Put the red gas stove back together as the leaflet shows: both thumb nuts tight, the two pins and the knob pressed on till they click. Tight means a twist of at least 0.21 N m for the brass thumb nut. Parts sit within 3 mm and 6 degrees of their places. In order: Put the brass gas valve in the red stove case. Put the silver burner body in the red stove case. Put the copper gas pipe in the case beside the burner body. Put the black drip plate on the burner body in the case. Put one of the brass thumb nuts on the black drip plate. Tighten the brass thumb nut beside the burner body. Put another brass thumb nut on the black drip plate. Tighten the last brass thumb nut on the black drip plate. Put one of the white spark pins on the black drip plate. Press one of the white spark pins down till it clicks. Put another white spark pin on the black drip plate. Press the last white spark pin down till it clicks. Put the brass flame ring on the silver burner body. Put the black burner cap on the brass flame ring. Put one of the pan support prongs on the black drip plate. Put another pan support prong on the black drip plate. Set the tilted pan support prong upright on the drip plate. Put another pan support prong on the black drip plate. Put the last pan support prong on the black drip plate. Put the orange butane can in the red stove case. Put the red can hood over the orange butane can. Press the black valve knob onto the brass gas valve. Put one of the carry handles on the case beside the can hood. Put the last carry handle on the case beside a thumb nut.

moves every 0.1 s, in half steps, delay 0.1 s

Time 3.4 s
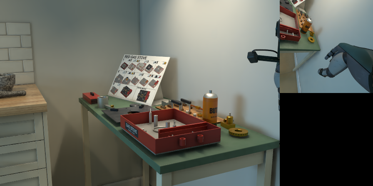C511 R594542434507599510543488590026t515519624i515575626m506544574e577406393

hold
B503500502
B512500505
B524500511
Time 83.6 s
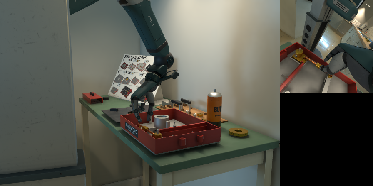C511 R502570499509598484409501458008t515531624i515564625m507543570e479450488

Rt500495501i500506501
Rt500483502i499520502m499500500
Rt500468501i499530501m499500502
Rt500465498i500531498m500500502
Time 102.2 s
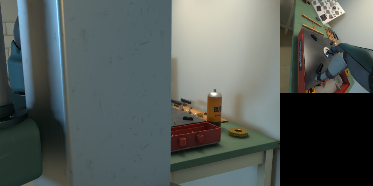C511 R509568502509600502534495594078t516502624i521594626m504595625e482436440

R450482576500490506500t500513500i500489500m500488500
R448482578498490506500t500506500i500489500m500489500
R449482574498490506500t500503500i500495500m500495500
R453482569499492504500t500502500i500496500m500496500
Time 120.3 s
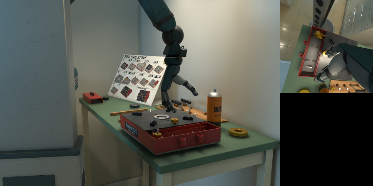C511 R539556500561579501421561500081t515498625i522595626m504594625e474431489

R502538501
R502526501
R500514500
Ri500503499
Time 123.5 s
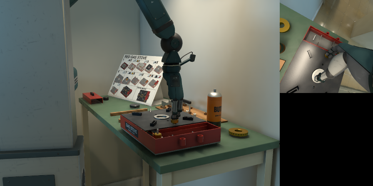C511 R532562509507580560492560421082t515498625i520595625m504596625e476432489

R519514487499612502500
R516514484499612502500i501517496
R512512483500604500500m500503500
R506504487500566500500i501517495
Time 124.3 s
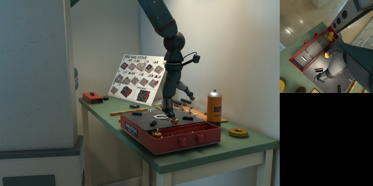C511 R538561504550580533433560456089t515498625i521606623m504598625e476432489

R483500513501392498500i500490503
R480500510500392500500i500486504
R477500505500392500500
R480500502500392500500i500488503
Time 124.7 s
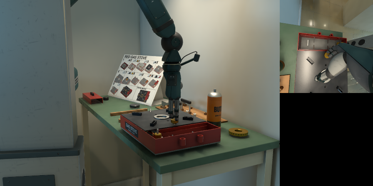C511 R532561508510580559486560421087t515499625i521605623m504595625e475431488

R481500500501390498500i500486503
R480500496501390498500i500485503
R480500491500392500500i500483503
R481500488500390500500i499482503
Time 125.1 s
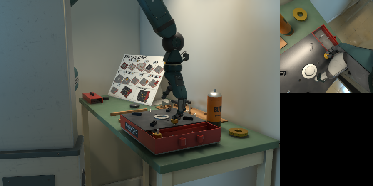C511 R526561507464580548548560436086t515498625i522603624m504595625e476431487

R482500484500390500500i498481503
R485498481499390502500i498481502
R488498477499390502500i498480502
R497500478500390500500i499492501
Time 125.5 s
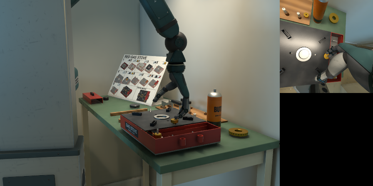C511 R522561501440580499580560501078t515498625i521588626m504595625e477432486

R505500478500388500500i500508499
R511500480499388502500i500511499
R514500482499388502500i500508499
R519500485500386500500
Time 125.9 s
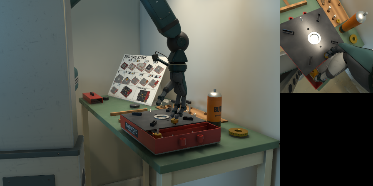C511 R524561494460580455552560560081t515498625i521592626m504595625e478433487

R521500488500386500500
R523500495500386500500i500501500
R523500499500386500500
R523500505500386500500
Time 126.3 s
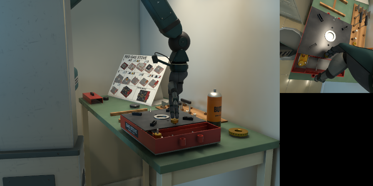C511 R530561492503580440497560580081t515498625i521594625m504595625e478434488

R522500509500386500500
R519500512500386500500
R515500518500386500500
R510500520500386500500
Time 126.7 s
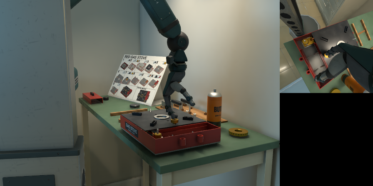C511 R537561495551580468432560542082t515498625i521595625m504595625e477433489

R508502521500396500500
R506510514500436500500
R503516505500478500500
R502512501
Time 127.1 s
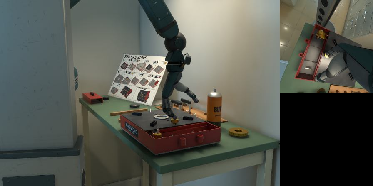C511 R539562500560580503420560496081t515498625i521593626m504595625e477433490

R504512499501500498500
Ri501504500
Ri501505500
R505510497501508498500i501506499
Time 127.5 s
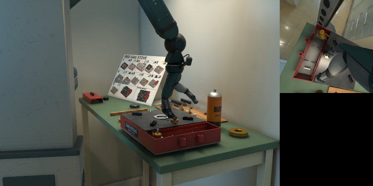C511 R538562500559581503420559495079t515498625i521591626m504594625e478434490

R504508489501548498500i501507499m500502501
R500508481501592496500i501508499
R493508477499612496500i501509499m499502501
R488508477501616498500
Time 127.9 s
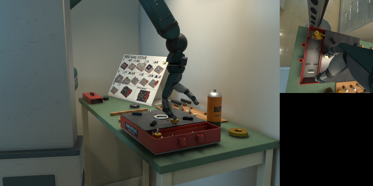C511 R538562496555580477426560530080t515498625i521592626m505594625e478434490

R483510482501616498500i501509498
R480510485501616498500i502510498
R478510491501618498500m499503500
R477510495501618498500i502511498
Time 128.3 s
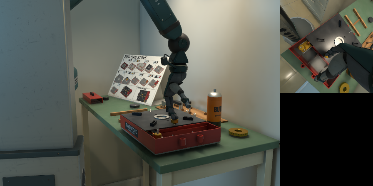C511 R532562492518580443475560576080t515498625i521592626m504594625e479435489

R475510500500616500500
R475510507500616500500i501512498
R477510512500616500500i501513497
R480510517500616500500
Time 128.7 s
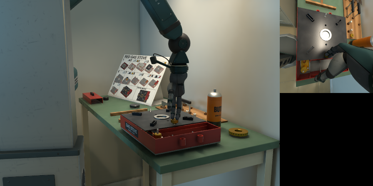C511 R526562493475580446534560572080t515498625i521592626m504594625e479434487

R485508520499616502500i501514497
R491508522499614502500i501514497m500504500
R496508524499614502500i501514497
R500508525499614502500i501515497
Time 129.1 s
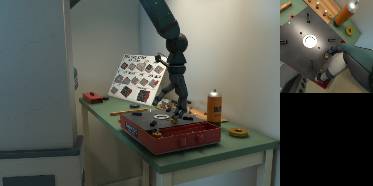C511 R522562498443580483577560522080t515498625i521592625m504594625e478433487

R507510523499612502500
R512510523499612502500
R517510520499610502500i502515497
R520510517499610502500i502515497
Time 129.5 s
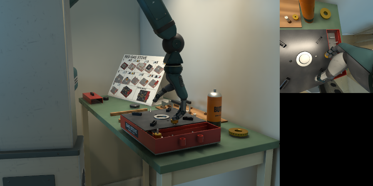C511 R524562506453580537564560451081t515498625i521593625m504595625e476432487

R524510512499610502500i502516497m500504501
R525510508499612502500
R527510502499612502500
R526512498499610502500i502516496m501504500
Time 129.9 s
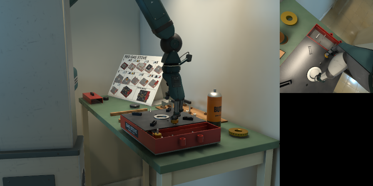C511 R530562509495580560508560421081t515498625i521594626m504595626e476432488

R524512491499610502500
R521512488500612500500
R518512483500612500500
R514510482500604500500m500503499
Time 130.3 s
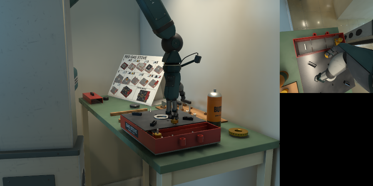C511 R536562506540580545447560441082t515498625i521595626m504596626e476432490

R507502485500566500500
R500494494500518500500i502515496
R492496504501460498500m500499500
R487498513501414498500i501506498m500497500
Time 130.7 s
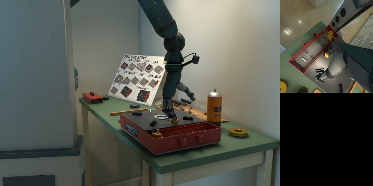C511 R538561504553580527428560464087t515498625i522603624m504598625e476432490

R485500514500394500500i501502500
R483502513500390500500i499493502m500498500
R480502510500392500500i499488503
R477500505500392500500i499489502
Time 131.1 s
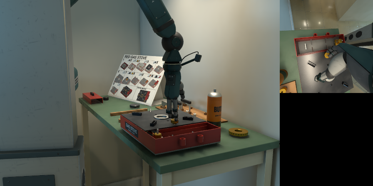C511 R534561507522580556470560426088t515498625i523606623m504596625e475431489

R480498502501392498500i499488502
R481498500501392498500i499486503
R480500496500390500500i499485503
R480500489500392500500i500495501
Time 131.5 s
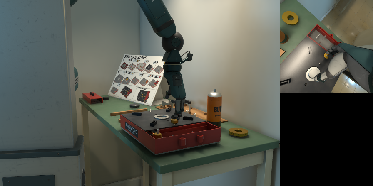C511 R527561508474580554534560428083t515498625i521597625m504595625e475431487

R485500482500392500500i500502500
R487500481500390500500
R492500480500390500500
R497500478500390500500
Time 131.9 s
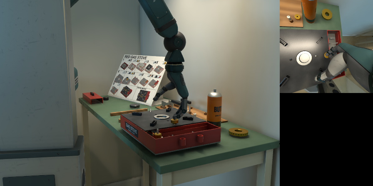C511 R522561503442580518576560476081t515498625i521594626m504595625e476432487

R502500475500388500500
R505500477500388500500
R509500480500388500500
R514500482500388500500
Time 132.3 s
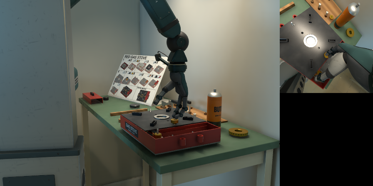C511 R523561496452580464564560548081t515498625i521594626m504595625e478433487

R519500485500386500500
R520500490500386500500
R521500494500386500500
R523500499500386500500
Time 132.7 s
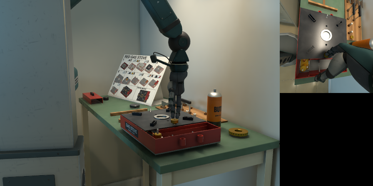C511 R529561492496580440506560580081t515498625i521594626m504595625e478434488

R523500505500386500500
R522500509500386500500
R518500514500386500500
R515500518500386500500
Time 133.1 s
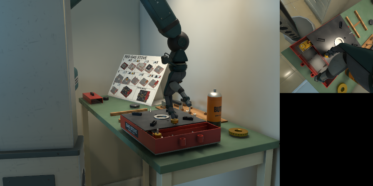C511 R536561494543580458443560556081t515498625i521594626m504595625e477433489

R510500520500388500500
R508502520500396500500
R506510513500434500500
R503516505500476500500
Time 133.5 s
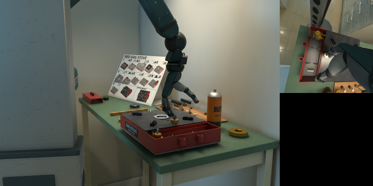C511 R539561500560580501420560499081t515498625i521594626m504595625e477433490

R502512501
Ri501503499
hold
R504508501i501505499
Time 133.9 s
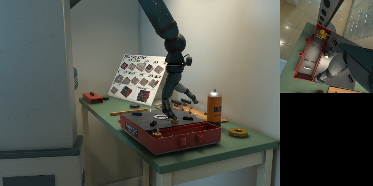C511 R539562500559580503420560495079t515498625i521591626m504594625e478434490

R503508499501508498500i501506499
R501508490501548498500i501507499m499501501
R498508480501592498500
R493508477501612498500i501508499m499502501
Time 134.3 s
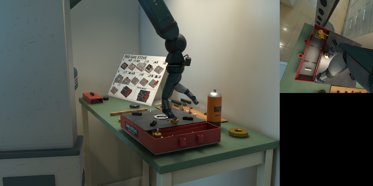C511 R538563498558581489421559514079t515498625i521591625m505594625e478434490

R488508479501616498500i501509499
R485508482501616498500i501510499m499503501
R480508485501618498500
R478508491501618498500i501510499
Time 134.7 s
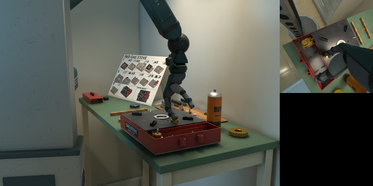C511 R534562493530580448459560568080t515498625i521592626m504594625e479435489

R476510496501618498500i501511498
R476510503500618500500
R477510507500616500500i500512498
R479510512500616500500i500513497m499503500
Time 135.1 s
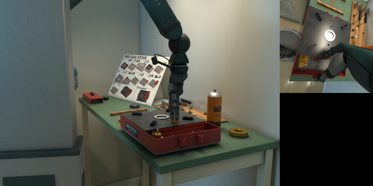C511 R528562492486580441518560578079t515498625i521592626m504594626e479435488

R481510515500616500500i500514497m499504500
R486510518500616500500
R491508522499614502500i501515497m499504500
R496508524499614502500
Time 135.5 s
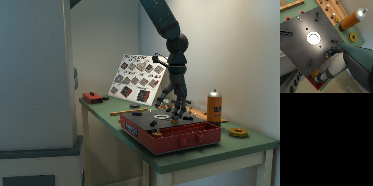C511 R522562497445580477575559530080t515498625i521592626m504594625e478433487

R501510523499614502500i501516496m499504500
R507510523499612502500
R512510523499612502500i501516496
R515510518499612502500i501516496
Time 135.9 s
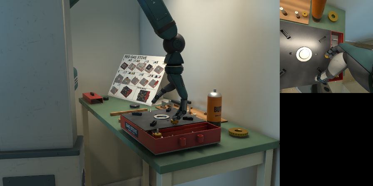C511 R523562504447580526573559466080t515498625i521593625m504594625e477432487

R518510514501612503500i501516496m500505500
R522510511501610503500i501517496
R523510507501610504500
R525510502501612504500
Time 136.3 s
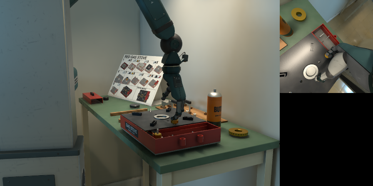C511 R528562509483580558525560424081t515498625i521594625m504595625e476432488

R524510497499612502500i502516496
R521510492499612502500
R521512488499610502500i502516497m500504500
R516512482500612500500
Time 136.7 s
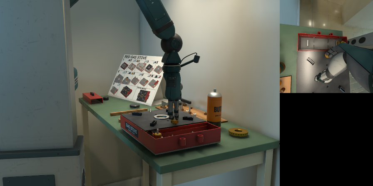C511 R534562508525580555467560427082t515498625i521595625m504596625e476432489

R512510481500606500500m500503500
R507504485500566500500
R500496494500516500500m500501500
R492496504500460500500m500498500
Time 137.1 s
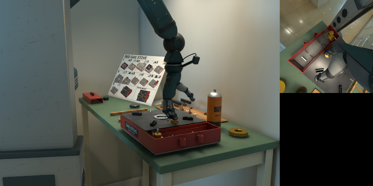C511 R539562504554580527428560464085t515498625i521599626m504598625e476432490

R487500513501414498500i501508497m500497500
R484502516501396498500i501503498m500497500
R483500513500392500500i500493501
R480500510500390500500i499488503
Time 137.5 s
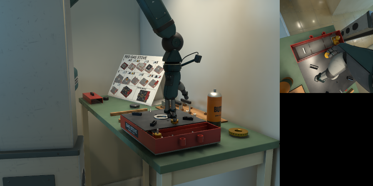C511 R535561507528580553463560429089t515498625i523608622m504596625e475432489

R477500505500390500500i499489503
R477500501500392500500i499492502
R478500497500392500500
R480500491500392500500
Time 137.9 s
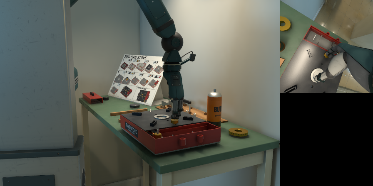C511 R528561508480580557526560425082t515498625i521595625m504595625e475431487

R481500488500392500500
R484500484500390500500
R487500481500390500500
R492500479500390500500
